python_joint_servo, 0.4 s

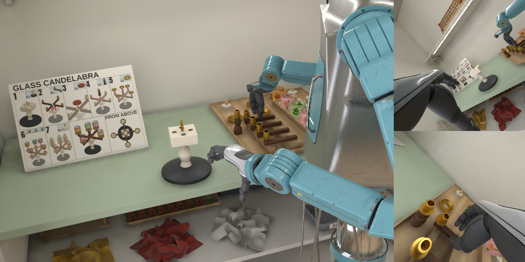R joints -17 24 18 112 -3 -77 59, 306 -501 65, 0 0 -100, 45 -89 0, 26, tips 15 26 124, 21 67 125, 4 67 125. L joints -24 29 -13 133 45 -32 -28, 325 114 173, 39 -37 -84, -62 57 -54, 96, tips 15 12 123, 21 -106 124, 4 -106 125. Torso joints 418. Base. Camera 171 1050 763, 21 -87 -44, -98 -19 -8
right.servo_j([-0.303, 0.413, 0.311, 1.950, -0.058, -1.336, 1.029])
right.gripper.move(0.026)
right.move_thumb(0.015, 0.026, 0.124)
right.move_index(0.021, 0.067, 0.125)
right.move_middle(0.004, 0.067, 0.125)
left.servo_j([-0.412, 0.512, -0.224, 2.325, 0.791, -0.556, -0.480])
left.gripper.move(0.096)
left.move_thumb(0.015, 0.012, 0.123)
left.move_index(0.021, -0.106, 0.124)
left.move_middle(0.004, -0.106, 0.125)
torso.move(0.418)
base.move(0.000, 0.000, 0.000)

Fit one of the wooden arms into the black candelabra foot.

right.servo_j([-0.297, 0.392, 0.292, 1.881, -0.089, -1.266, 1.045])
right.gripper.move(0.017)
right.move_thumb(0.015, 0.030, 0.124)
right.move_index(0.021, 0.062, 0.125)
right.move_middle(0.004, 0.062, 0.125)
